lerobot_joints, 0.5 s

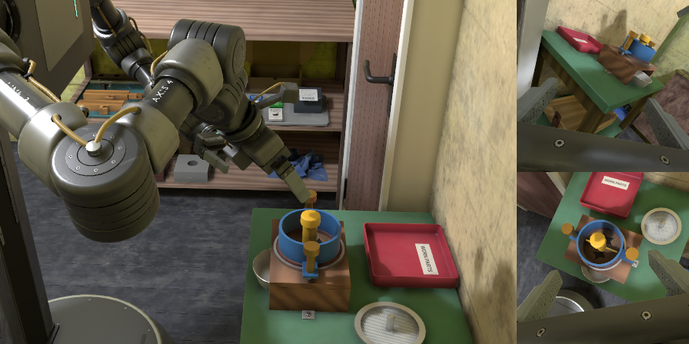R joints 73 47 -63 125 -82 -22 -54, 526 -215 255, 44 30 -84, 56 -83 -1, 110. L joints 3 43 -53 102 9 12 -138, 443 145 61, 67 -74 -9, -71 -67 22, 110. Torso joints 705. Camera 525 -1077 793, -3 85 -52, 100 4 0
{"right_j1.pos": 72.8, "right_j2.pos": 46.8, "right_j3.pos": -63.5, "right_j4.pos": 124.7, "right_j5.pos": -82.0, "right_j6.pos": -22.2, "right_j7.pos": -54.0, "right_grip.pos": 100, "left_j1.pos": 2.8, "left_j2.pos": 42.8, "left_j3.pos": -52.9, "left_j4.pos": 102.4, "left_j5.pos": 8.6, "left_j6.pos": 12.0, "left_j7.pos": -137.5, "left_grip.pos": 100, "t1.pos": 705.4}

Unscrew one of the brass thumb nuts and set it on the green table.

{"right_j1.pos": 85.8, "right_j2.pos": 37.8, "right_j3.pos": -83.8, "right_j4.pos": 106.5, "right_j5.pos": -84.0, "right_j6.pos": -13.4, "right_j7.pos": -42.7, "right_grip.pos": 56, "left_j1.pos": 2.8, "left_j2.pos": 42.9, "left_j3.pos": -52.8, "left_j4.pos": 102.7, "left_j5.pos": 8.6, "left_j6.pos": 11.8, "left_j7.pos": -137.5, "left_grip.pos": 100, "t1.pos": 704.1}
